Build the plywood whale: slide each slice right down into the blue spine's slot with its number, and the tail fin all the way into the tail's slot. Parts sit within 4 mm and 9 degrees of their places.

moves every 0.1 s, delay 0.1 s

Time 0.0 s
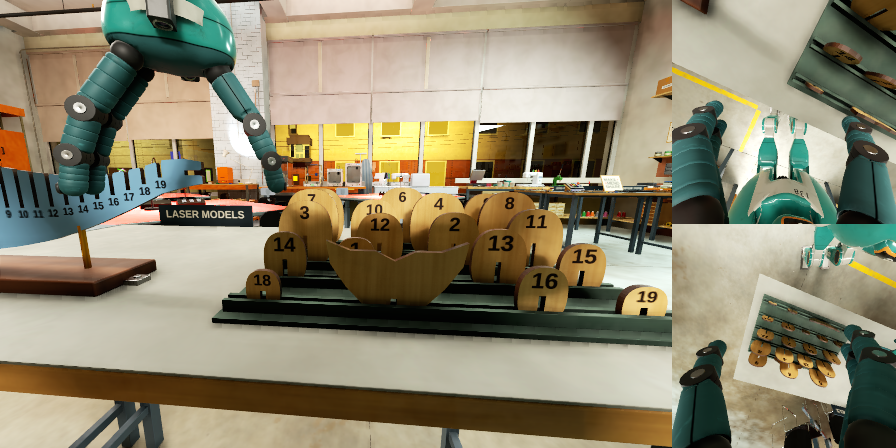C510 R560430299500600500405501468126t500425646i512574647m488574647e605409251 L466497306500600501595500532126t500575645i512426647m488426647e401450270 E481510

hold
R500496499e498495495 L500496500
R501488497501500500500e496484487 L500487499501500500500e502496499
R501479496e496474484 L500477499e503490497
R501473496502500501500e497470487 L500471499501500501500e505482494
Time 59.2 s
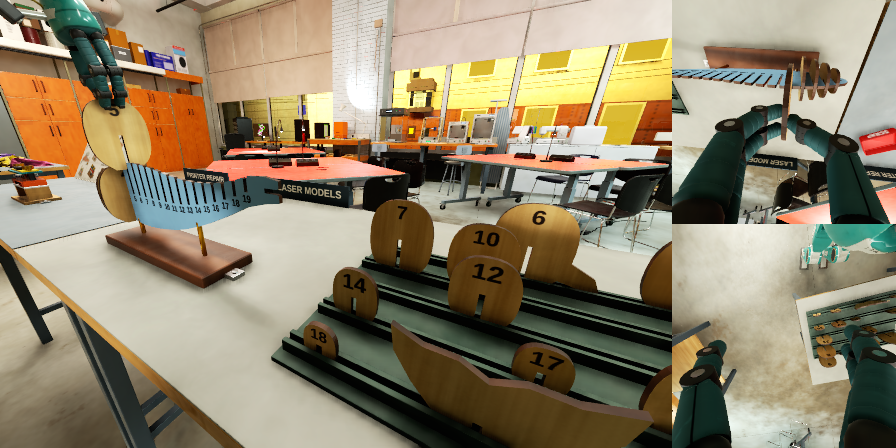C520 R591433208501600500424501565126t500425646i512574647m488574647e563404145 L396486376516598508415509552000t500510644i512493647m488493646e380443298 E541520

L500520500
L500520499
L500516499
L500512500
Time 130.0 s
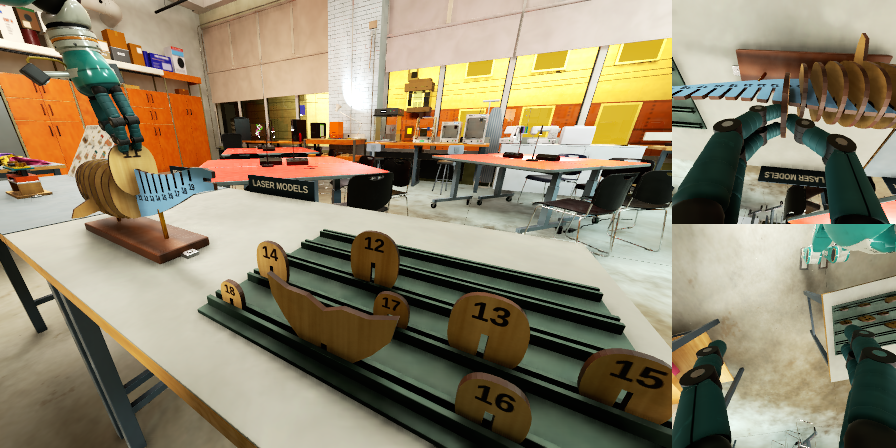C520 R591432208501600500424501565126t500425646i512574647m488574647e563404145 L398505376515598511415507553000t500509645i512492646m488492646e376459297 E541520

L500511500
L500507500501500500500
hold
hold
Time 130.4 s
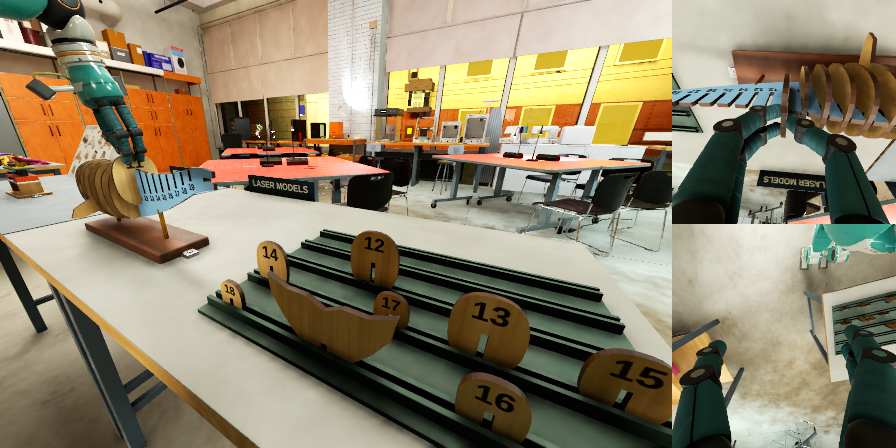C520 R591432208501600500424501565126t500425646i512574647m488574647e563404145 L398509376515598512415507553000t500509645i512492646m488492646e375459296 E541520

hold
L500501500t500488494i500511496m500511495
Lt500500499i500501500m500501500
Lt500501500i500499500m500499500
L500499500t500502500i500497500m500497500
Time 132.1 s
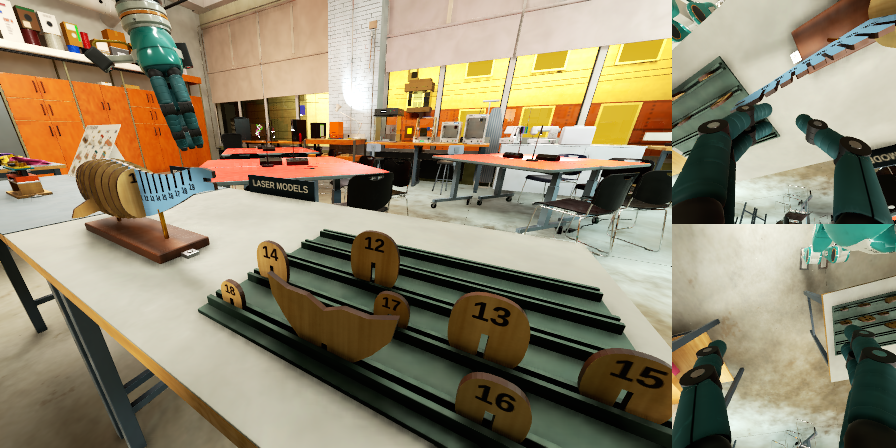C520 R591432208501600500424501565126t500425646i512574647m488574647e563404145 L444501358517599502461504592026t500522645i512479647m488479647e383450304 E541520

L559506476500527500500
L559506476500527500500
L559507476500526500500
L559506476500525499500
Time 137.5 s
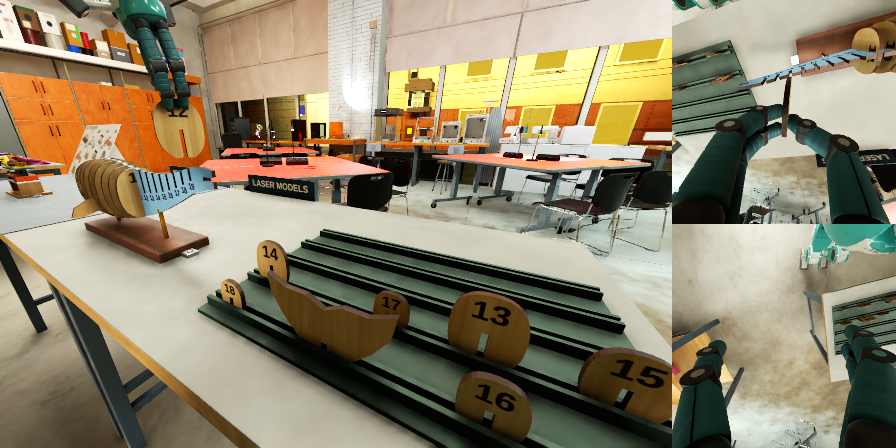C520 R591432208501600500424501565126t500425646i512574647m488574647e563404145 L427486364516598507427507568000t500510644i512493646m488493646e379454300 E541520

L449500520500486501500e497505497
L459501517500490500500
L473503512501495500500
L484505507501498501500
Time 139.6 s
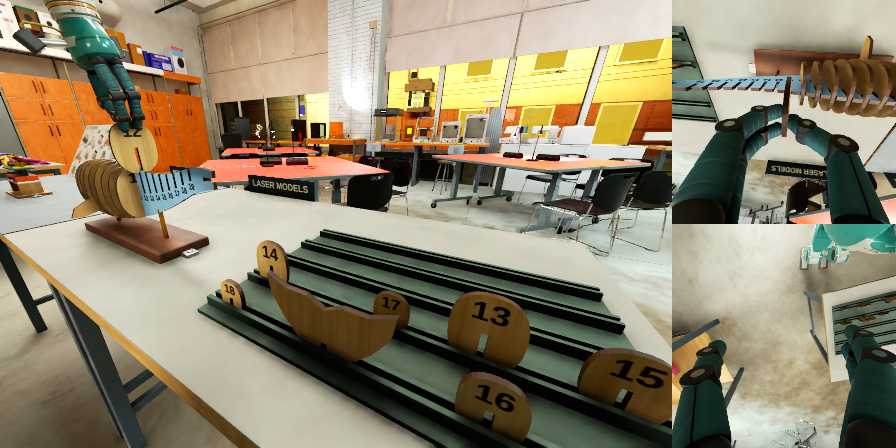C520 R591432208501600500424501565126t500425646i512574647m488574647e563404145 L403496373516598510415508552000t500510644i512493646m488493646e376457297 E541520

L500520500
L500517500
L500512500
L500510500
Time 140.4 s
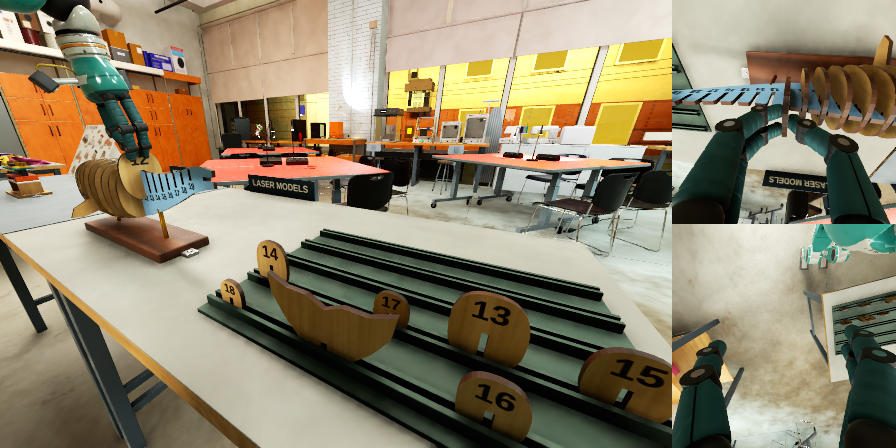C520 R591432208501600500424501565126t500425646i512574647m488574647e563404145 L403508373516598510415508552000t500510645i512493646m488493646e375460296 E541520

L500506500
L500503500
hold
hold
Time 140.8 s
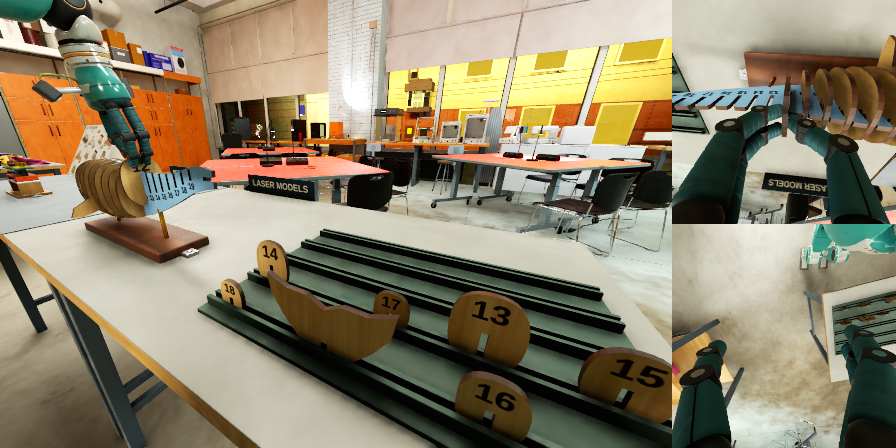C520 R591432208501600500424501565126t500425646i512574647m488574647e563404145 L403510373516598510415508552000t500510645i512493646m488493646e375460295 E541520

hold
Lt500488494i500510495m500510495
L500501500t500501500i500501500m500501500
Lt500502500i500499500m500499500
L500499500t500502500i500497500m500497500
L500492500t500503500i500496500m500496500e501502503
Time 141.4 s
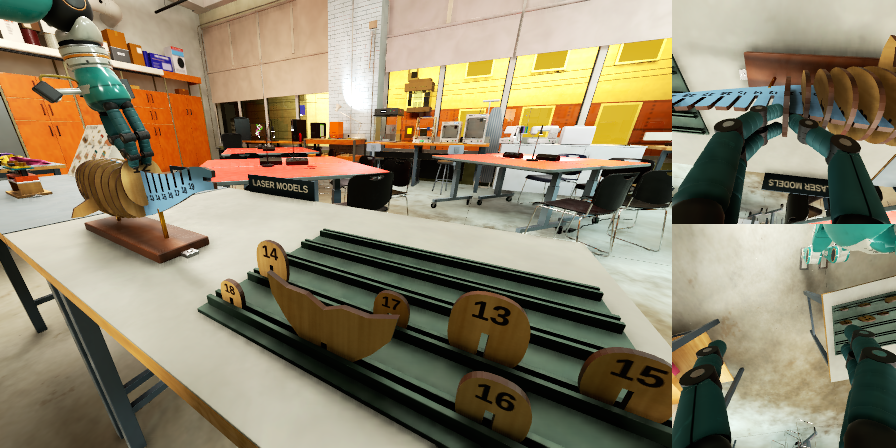C520 R591432208501600500424501565126t500425646i512574647m488574647e563404145 L403510373516598510415508552005t500513645i512491647m488491647e375460295 E541520

L502483499500501500500t500508500i500490500m500490500e501500502
L512477493500504500500t500510500i500489500m500489500e501498502
L525476485500508500500t500507500e501498502
L540483477500511500500e500501500
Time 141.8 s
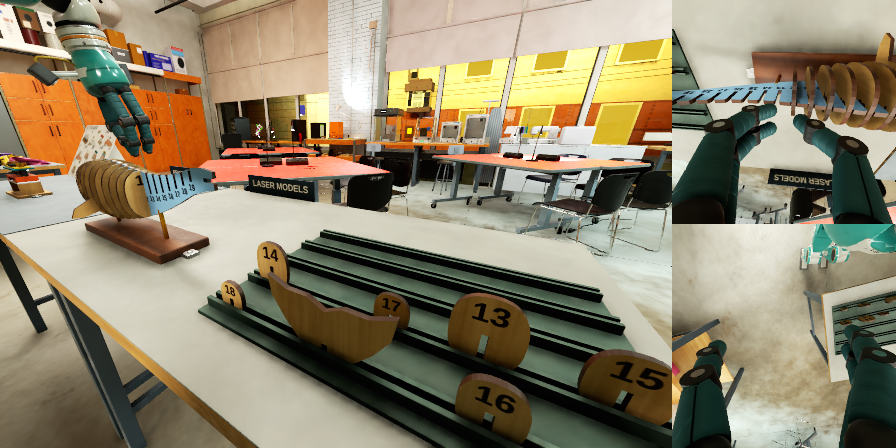C520 R591433208501600500424501565126t500425646i512574647m488574647e563404145 L409501370516598509418508557023t500522645i512481647m488481647e375460296 E541520

L550493471500514500500e500501500
L555500469500516500500e502500503
L556503468500518500500e505496507
L556506468500519500500e506491508
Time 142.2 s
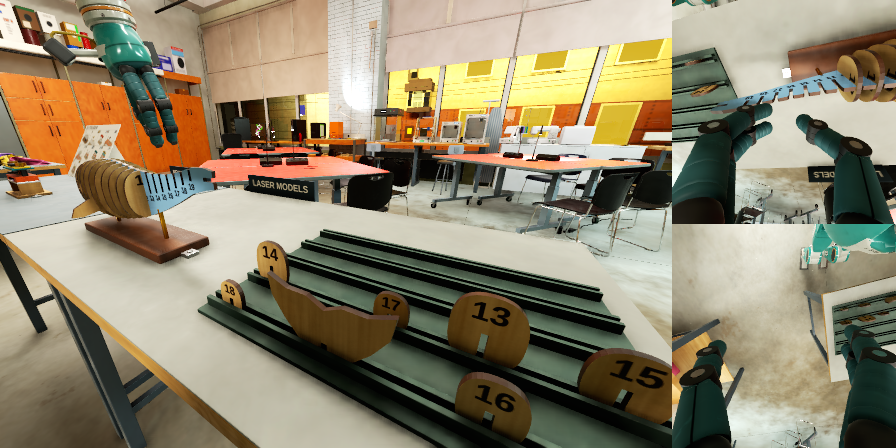C520 R591432208501600500424501565126t500425646i512574647m488574647e563404145 L431500357517598506434507574026t500522645i512479647m488480647e376460297 E541520

L555506468500520500500e509483510
L555506468500521500500
L555507468500522499500
L555505469500522499500
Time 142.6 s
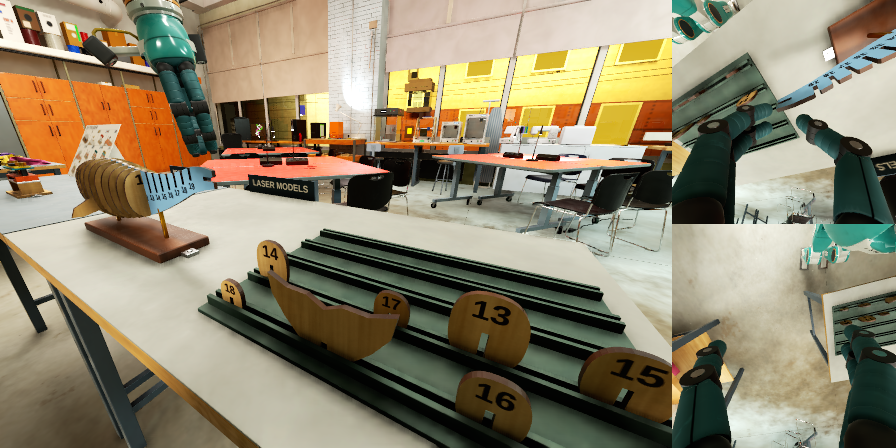C520 R591432208501600500424501565126t500425646i512574647m488574647e563404145 L455502343517598502459506591026t500522645i512479647m488479647e381451303 E541520

L555506469500523500500
L556506468500523500500
L556506468500523499500
L556506469500522499500
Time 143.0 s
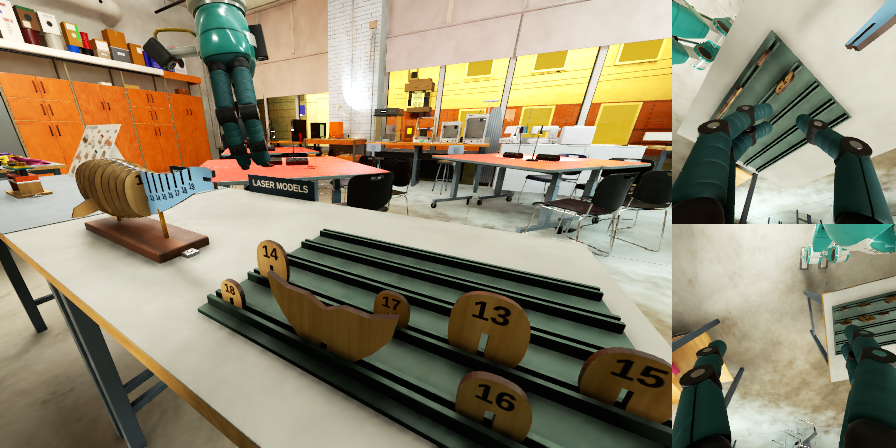C520 R591432208501600500424501565126t500425646i512574647m488574647e563404145 L479505329516599496492505600026t500522645i512479647m488479647e397439313 E541520

L556506469501522500500e556472521
L555505469501521500500e560474517
L555505468500520500500e563479513
L556506468500518499500e564484510
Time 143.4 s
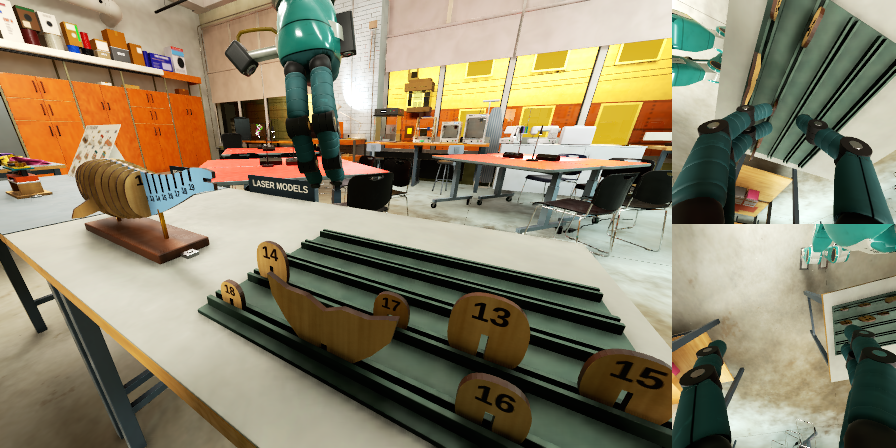C520 R591432208501600500424501565126t500425646i512574647m488574647e563404145 L502508315514599492523504597026t500522645i512479647m488479647e423429321 E541520

L556508469500517499500
L555509470501516499500
L551515470500514500500
L540522476500510500500
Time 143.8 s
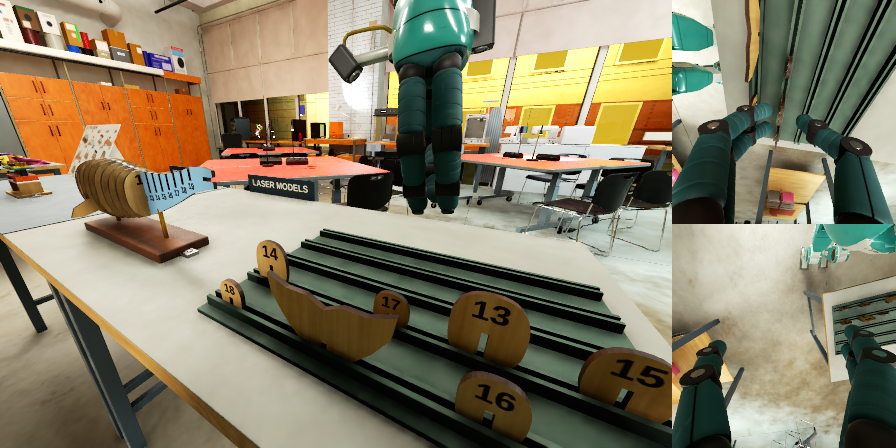C520 R591432208501600500424501565126t500425646i512574647m488574647e563404145 L526512302511599490546504589026t500522645i512479647m488479647e451427322 E541520

L528526484500506499500
L514523492
L505518498
L500511500
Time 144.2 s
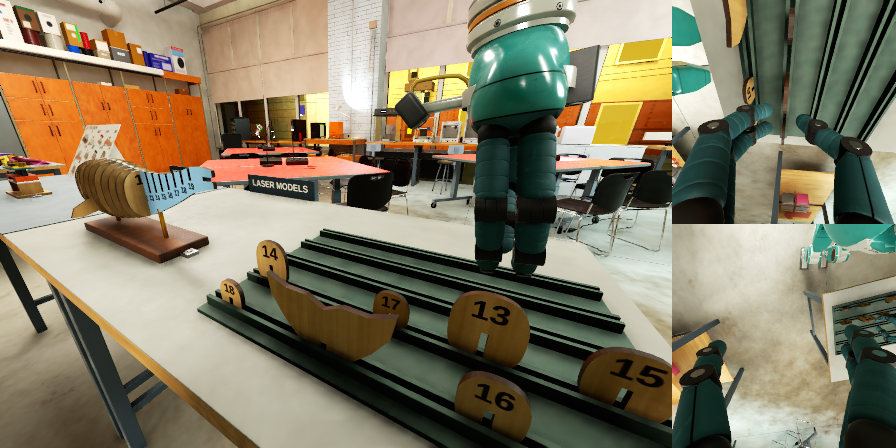C520 R591432208501600500424501565126t500425646i512574647m488574647e563404145 L534522297511599489550504586026t500522645i512479647m488479647e463431322 E541520

L499505500e502500499
Le501497498
L500500501
hold
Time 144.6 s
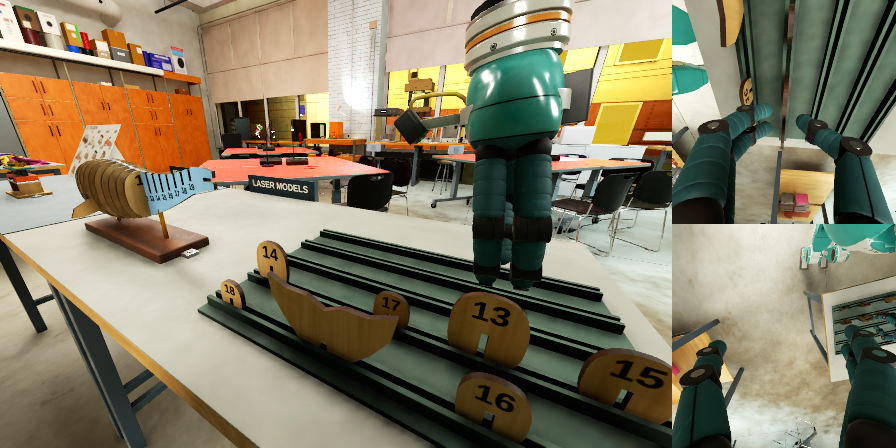C520 R591432208501600500424501565126t500425646i512574647m488574647e563404145 L534523297511599489550504586026t500522645i512479647m488479647e463431322 E541520

hold
L500500500
hold
L500502500t500497500i500505500m500504500
L499509500501501500500t500496500m500505500
L499516500501501499500t500496500i500505500m500505500
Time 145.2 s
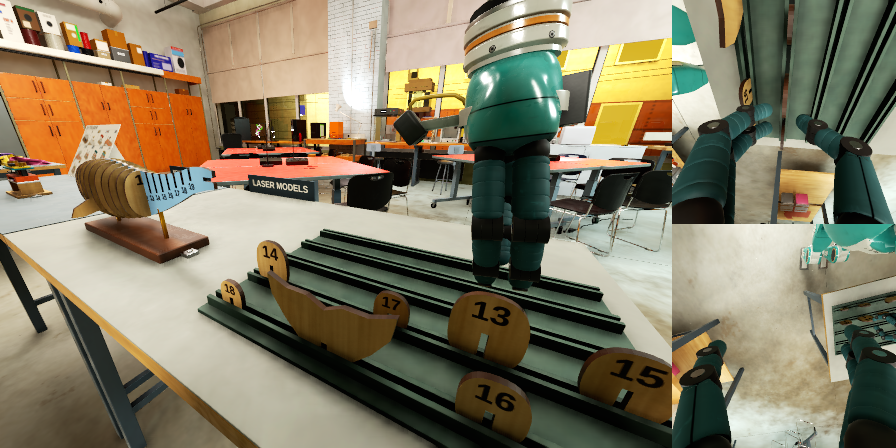C520 R591432208501600500424501565126t500425646i512574647m488574647e563404145 L534524297511599489550503586023t500521645i512481647m488481647e464432322 E541520

L500518500t500496500i500505500m500505500
L500515500t500496500i500505500m500505500
L500511500t500496500i500505500m500505500
L500506500t500496500i500506500m500505500
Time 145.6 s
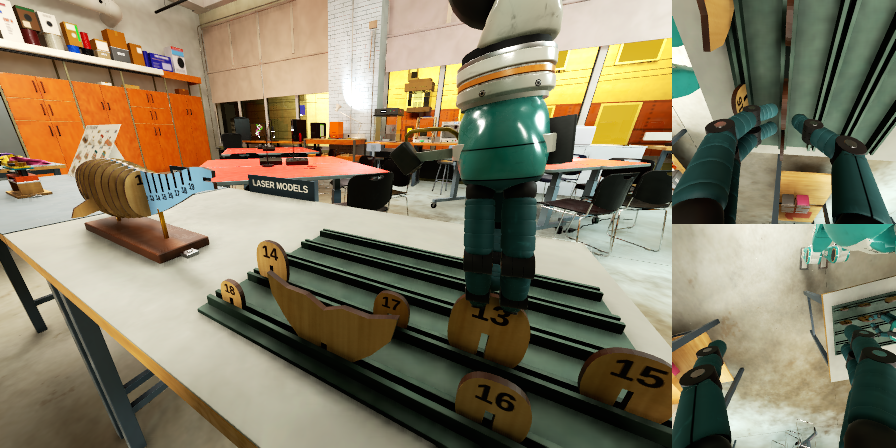C520 R591432208501600500424501565126t500425646i512574647m488574647e563404145 L533531297512599490551502586012t500516645i512487647m488487647e466435323 E541520

L500503500t500496500i500506500m500505500
Lt500496501i500506500m500505500
L500501500t500496501i500505500m500505500
Lt500496498i500504498m500504498
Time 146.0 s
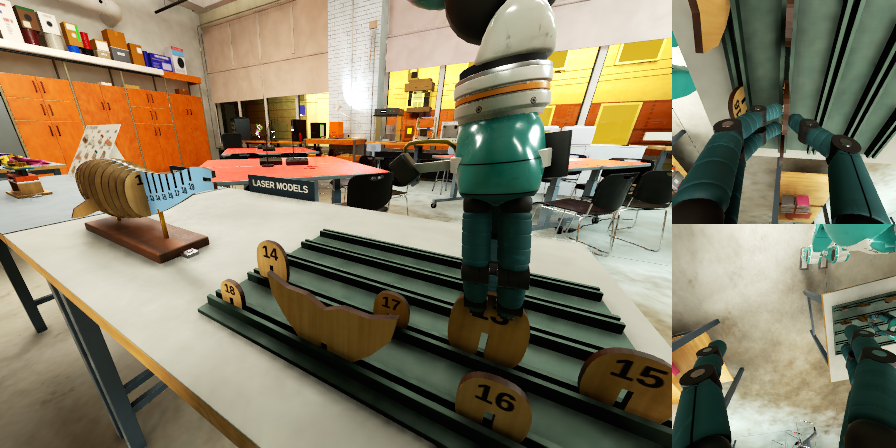C520 R591432208501600500424501565126t500425646i512574647m488574647e563404145 L533532297512599490551502586004t500513646i512492647m488492647e466435323 E541520

L500500500t500486493i500511494m500510495
L500498500t500477486i500518490m500517491
L500492500t500475485i500519489m500518490
L500484500i500520490m500519491
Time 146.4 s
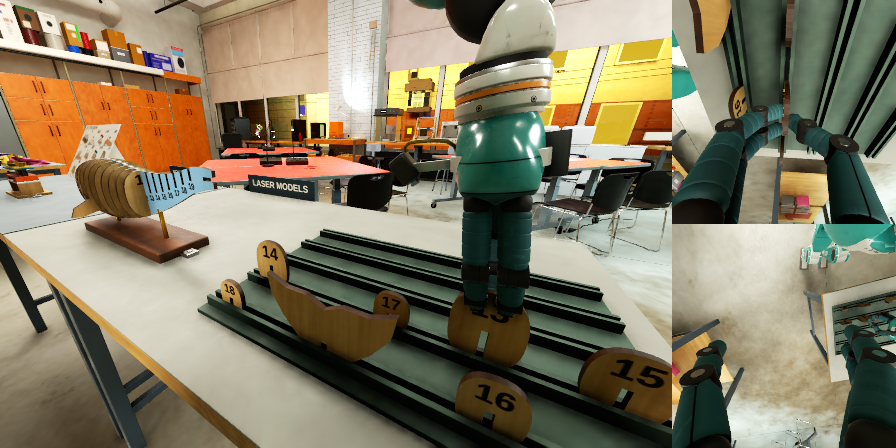C520 R591432208501600500424501565126t500425646i512574647m488574647e563404145 L533531297512599490551502586000t500511645i512493646m488493646e466435323 E541520

L498472502500499500500
L493462505500496500500
L480458512500492500500t500477487m500519490
L466460519500488500500e450480497
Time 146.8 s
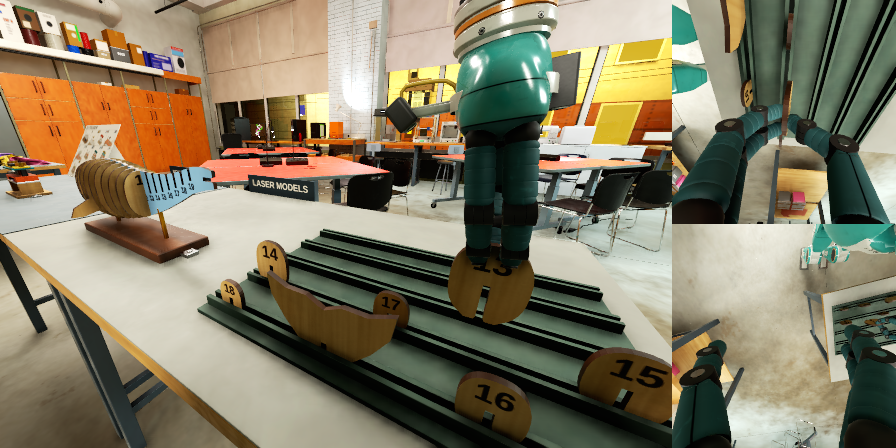C520 R591432208501600500424501565126t500425646i512574647m488574647e563404145 L529516300513599491546502589000t500510644i512493646m488493646e456428322 E541520

L455468525499486500500
L450475528499484500500
L448481530499483501500
L449483530499482501500
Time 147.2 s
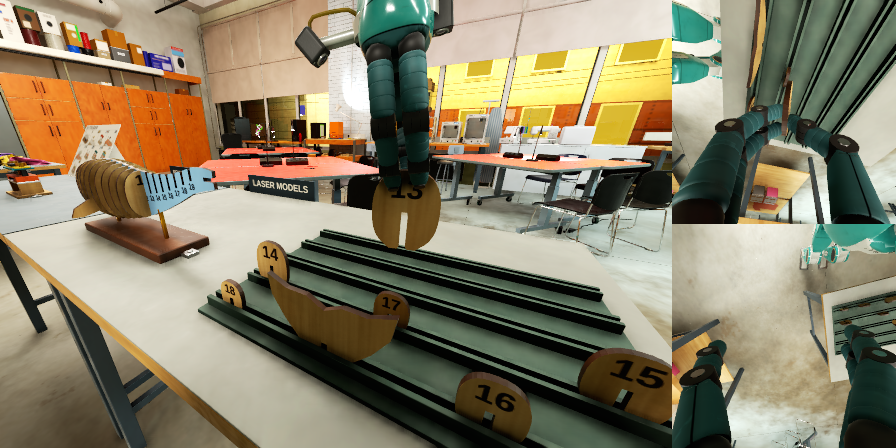C520 R591432208501600500424501565126t500425646i512574647m488574647e563404145 L509504312516599493524503597000t500510644i512493646m488493646e428426321 E541520

L448484530499480501500
L448484530500479500500
L448484530500479500500
L448484530499479501500
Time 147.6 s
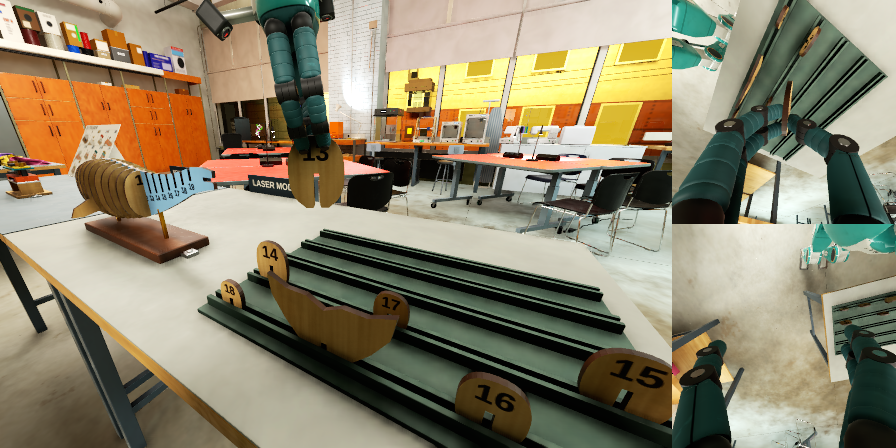C520 R591432208501600500424501565126t500425646i512574647m488574647e563404145 L487497324518598497494504600000t500510644i512493646m488493646e403434315 E541520

L448483531499478501500
L448483531500477501500
L448483531500478501500
L448483531500478501500e476522484
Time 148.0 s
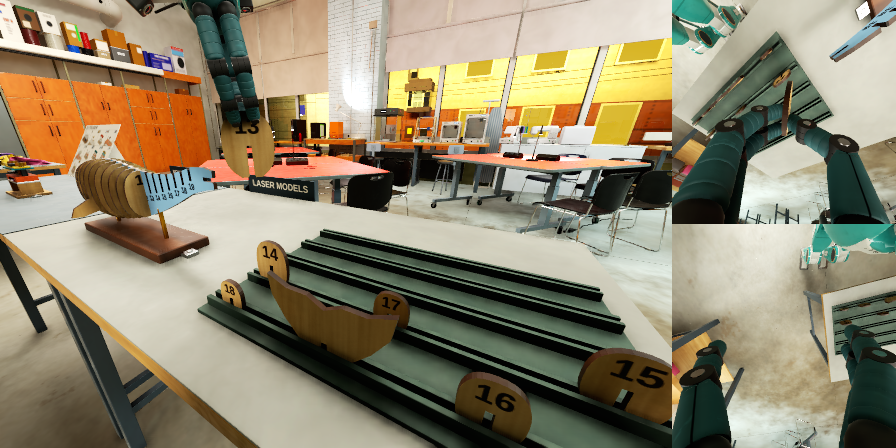C520 R591432208501600500424501565126t500425646i512574647m488574647e563404145 L464490338518598501462506592000t500510644i512493646m488493646e386445306 E541520

L448484531499479501500e482521487
L449483532499479500500e486518489
L449483532500480501500e490512491
L448482531500481501500
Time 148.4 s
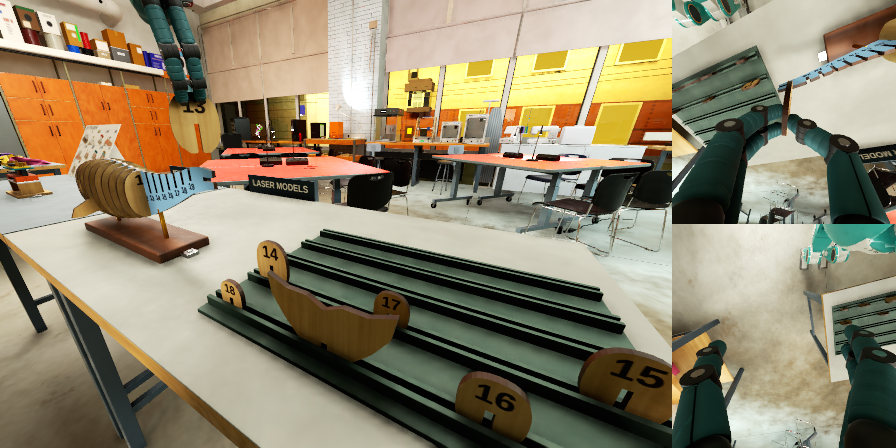C520 R591432208501600500424501565126t500425646i512574647m488574647e563404145 L442483351518598505436508576000t500510644i512493646m488493646e380453301 E541520

L448484531500483501500
L448486532500484501500
L448495531500486501500
L451506530500488501500
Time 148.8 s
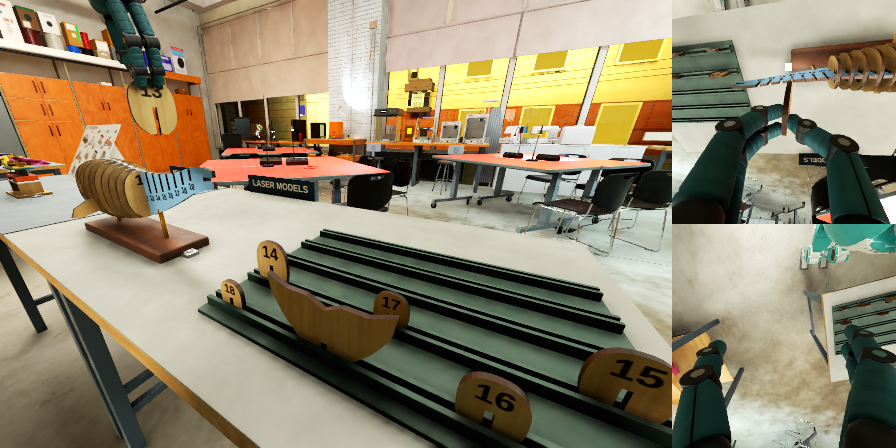C520 R591432208501600500424501565126t500425646i512574647m488574647e563404145 L419478364516598508420509559000t500510644i512493646m488493646e378453300 E541520

L464520522501492501500
L480529513501496501500
L492527506
L498519502
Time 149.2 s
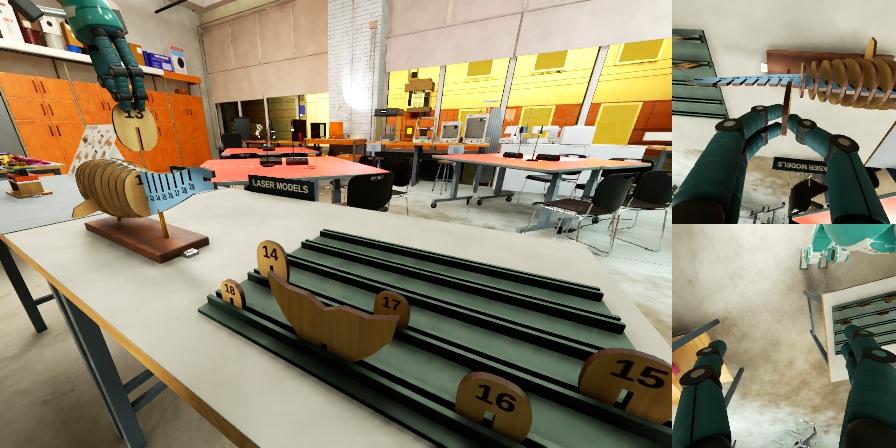C520 R591432208501600500424501565126t500425646i512574647m488574647e563404145 L408488370515598509415508552000t500510644i512493646m488493646e377454298 E541520

L500511500
L500506500
L500504501
L500503500e500504501
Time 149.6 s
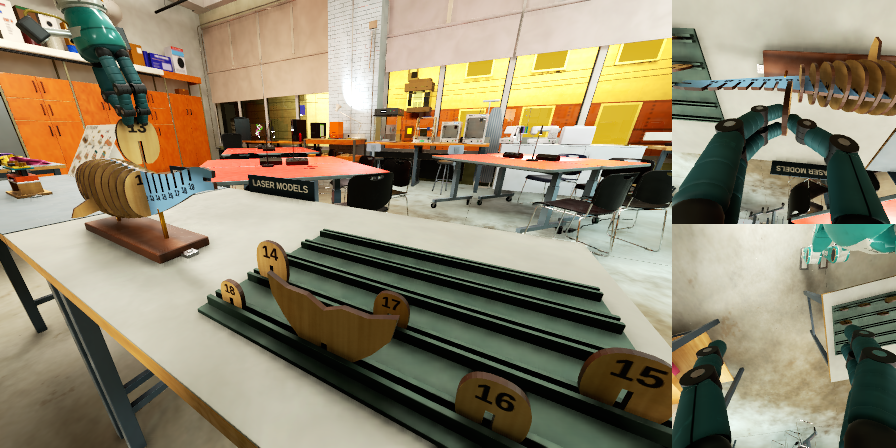C520 R591432208501600500424501565126t500425646i512574647m488574647e563404145 L408492370515598509415508552000t500510644i512493646m488493646e376455297 E541520

hold
hold
L501500500
hold
hold
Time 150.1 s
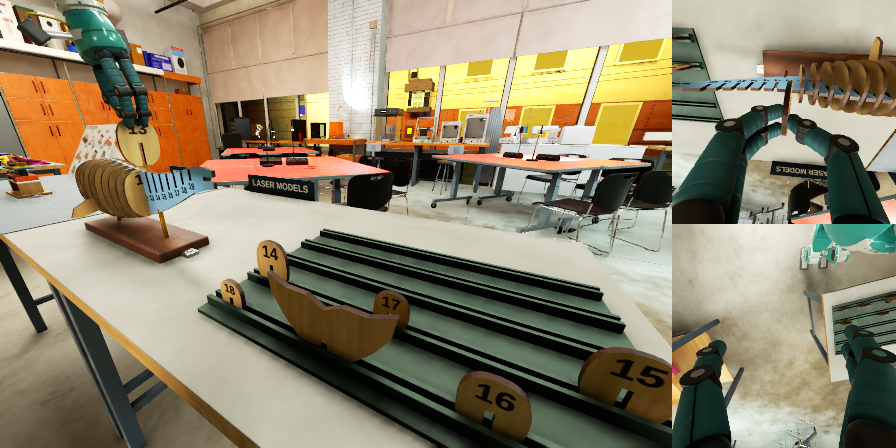C520 R591432208501600500424501565126t500425646i512574647m488574647e563404145 L408492370515598509415508552000t500510644i512493646m488493646e376456297 E541520

hold
L500502500499499498500
L500504499499499496500
L499506499
L499507499
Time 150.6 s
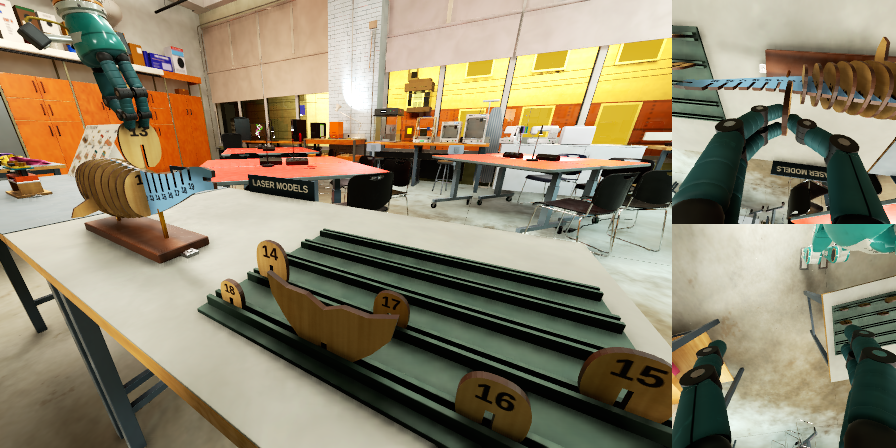C520 R591432208501600500424501565126t500425646i512574647m488574647e563404145 L409494370518598509415511552000t500510644i512493646m488493646e376457296 E541520

L500511500
L500515500
L500518500
L500518500
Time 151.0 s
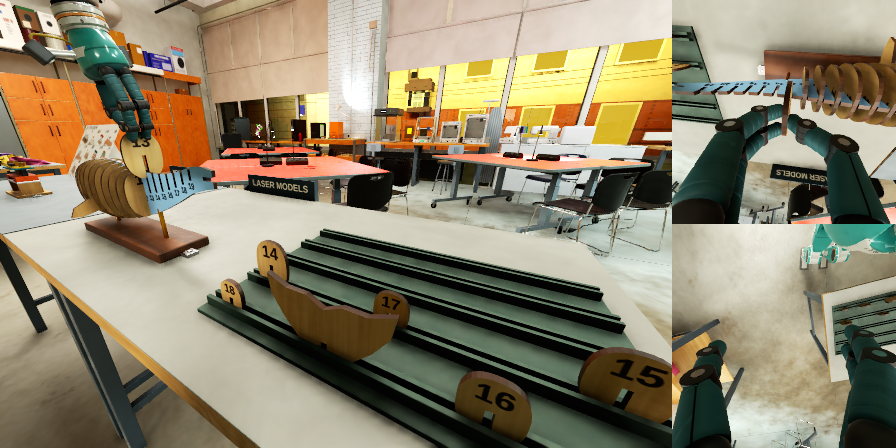C520 R591432208501600500424501565126t500425646i512574647m488574647e563404145 L408500370518598508415511552000t500510644i512493646m488493646e375457295 E541520

L500514500
L500512500e499505500
L500510500
L500510500
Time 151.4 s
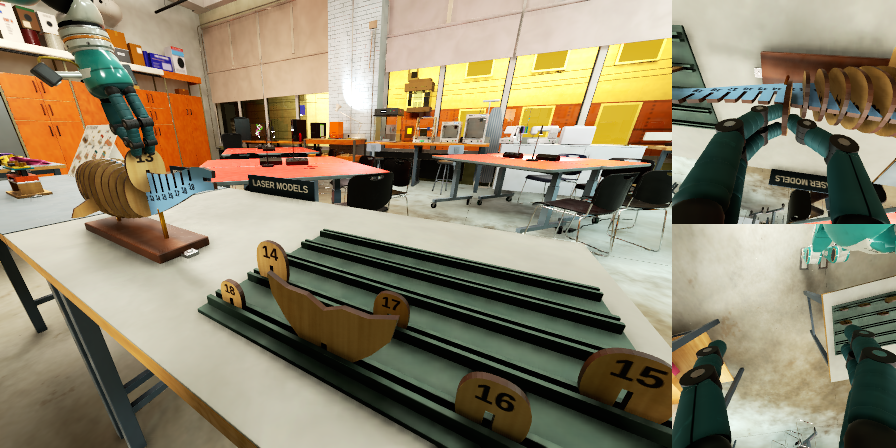C520 R591432208501600500424501565126t500425646i512574647m488574647e563404145 L409506370518598509415511552000t500510644i512493646m488493646e374459295 E541520

L500510500
L500509500
L500507500
L500505500t500478488i500521489m500520489
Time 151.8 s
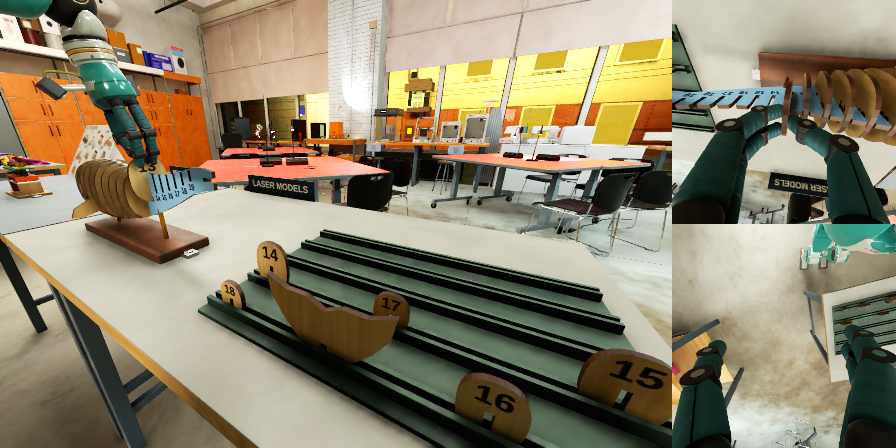C520 R591433208501600500424501565126t500425646i512574647m488574647e563404145 L408510370518598509415511552000t500510644i512493646m488493646e374459294 E541520

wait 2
L500500500
hold
Lt500483491i500516492m500515492
L500501500t500494498i500506498m500505498
Lt500501500i500499500m500499500
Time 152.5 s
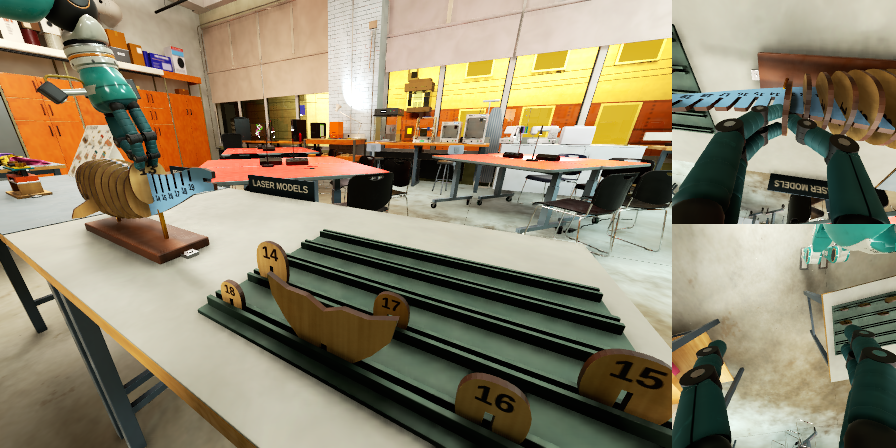C520 R591432208501600500424501565126t500425646i512574647m488574647e563404145 L408510370518598509415511552000t500511645i512493646m488493646e374460294 E541520

Lt500502500i500498500m500498500
L500499500t500503500i500497500m500497500
L501491500500501500500t500503500i500496500m500496500
L503483498500503500500t500511500i500488500m500488500
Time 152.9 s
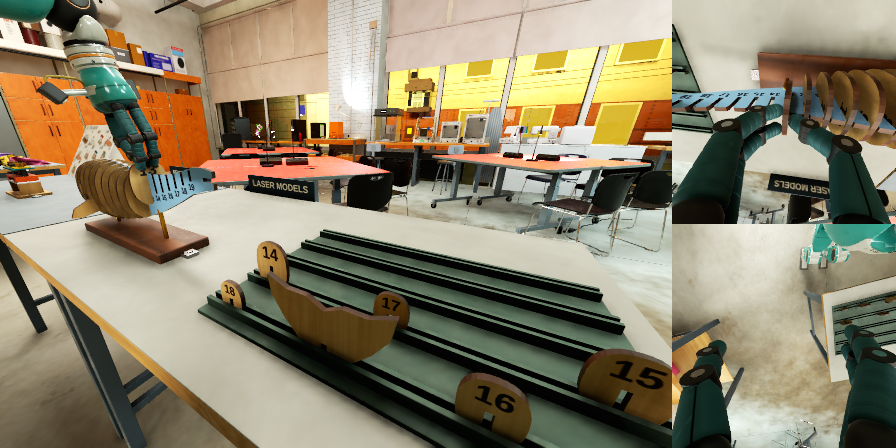C520 R591432208501600500424501565126t500425646i512574647m488574647e563404145 L409509370518598509415511552007t500514645i512490647m488490647e374459294 E541520

L513477492500509501500t500508500
L526476486500516502500e503498504
L539483479500523503500e505498507
L547493474500528504500e506496508
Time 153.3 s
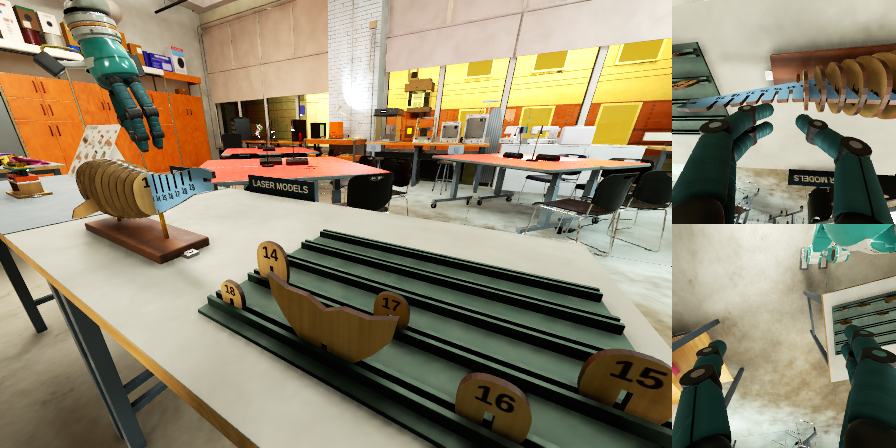C520 R591432208501600500424501565126t500425646i512574647m488574647e563404145 L419500364517598505429509569025t500522645i512480647m488479647e375458296 E541520

L547500473500530504500
L545503474501531503500
L542505475500531503500
L541505476500531503500
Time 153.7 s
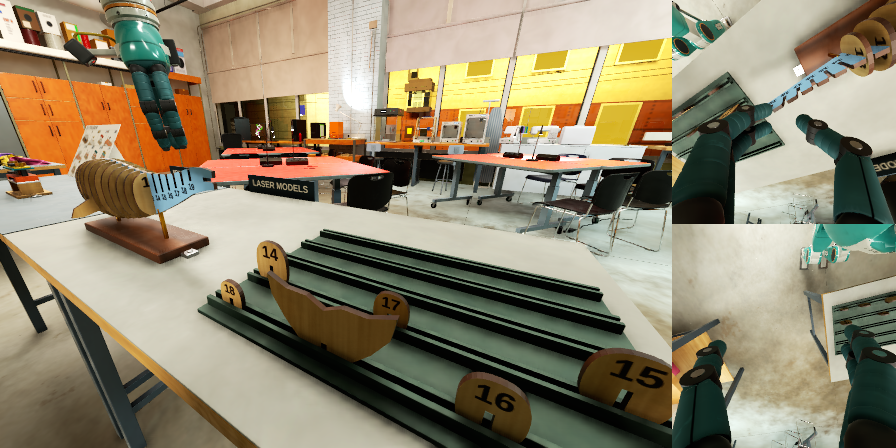C520 R591432208501600500424501565126t500425646i512574647m488574647e563404145 L438501353512599500466504594026t500522645i512479647m488479647e379453300 E541520

L542505476500531503500
L543505476500531504500
L544506475501531504500
L546509474501531503500
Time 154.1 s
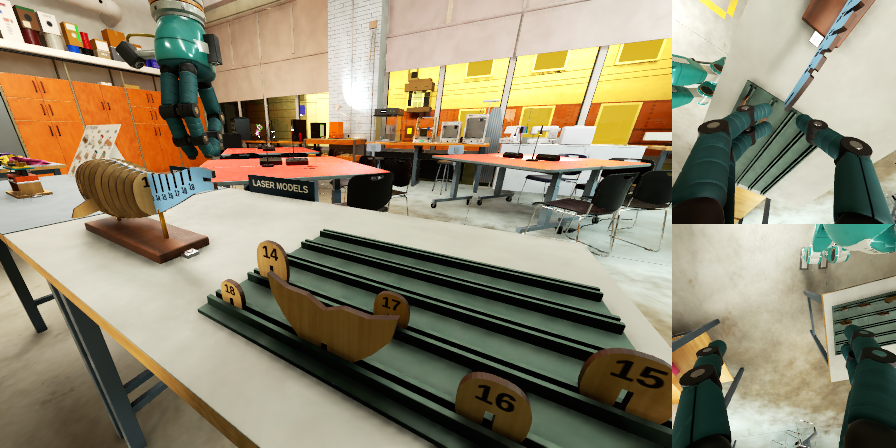C520 R591432208501600500424501565126t500425646i512574647m488574647e563404145 L456503342504600497512502599026t500522645i512479647m488479647e388445308 E541520

L546520474500530503500
L543530475500527503500
L531537482500518502500e534488518
L517537490500509500500e523495512
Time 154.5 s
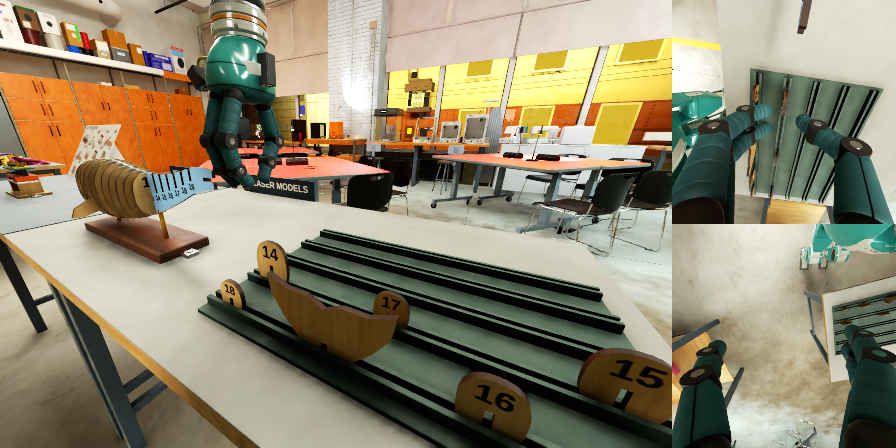C520 R591432208501600500424501565126t500425646i512574647m488574647e563404145 L474515332498600497548504588026t500522645i512479647m488479647e404437317 E541520

L506529496
L501520499
L500511500e500506503
L500506501500500500500e499505502
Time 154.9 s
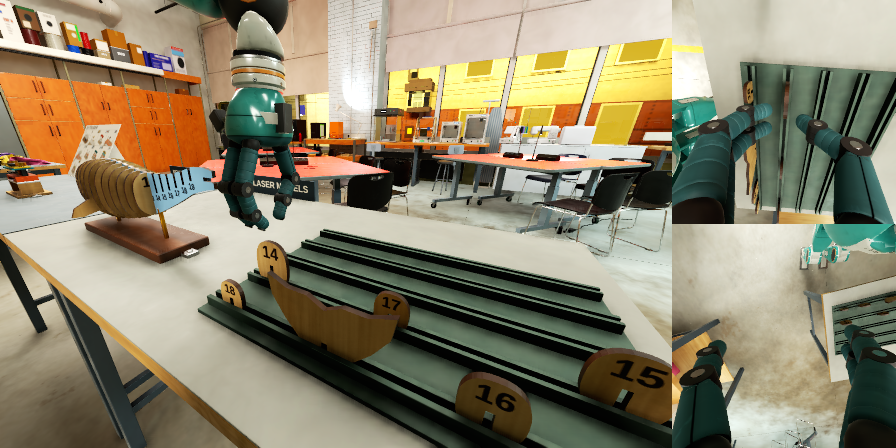C520 R591432208501600500424501565126t500425646i512574647m488574647e563404145 L476525331498600497550503587026t500522645i512479647m488479647e408439320 E541520

Le499503501
hold
L499500500
hold
